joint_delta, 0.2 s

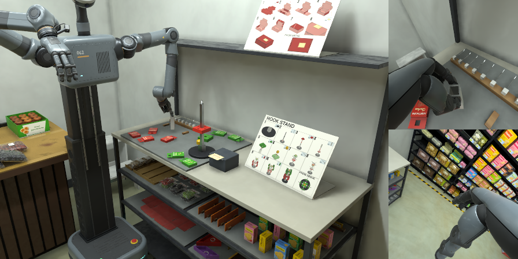R joints 1 122 16 124 101 -57 46, 525 -303 590, 0 0 -100, 100 0 0, 96, tips 17 -13 122, 29 106 123, 6 107 125, -18 107 121. L joints 44 104 -127 118 -145 52 46, 42 548 142, 26 33 -91, 91 -40 11, 8, tips 14 -28 123, 25 -61 124, 6 -44 71, -13 -40 63. Torso joints 924. Base. Camera 1685 -734 806, -69 63 -35, 67 74 -1

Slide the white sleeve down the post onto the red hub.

L521587512523578472415492t506477493i498522490m500500497r500500497 B500500500
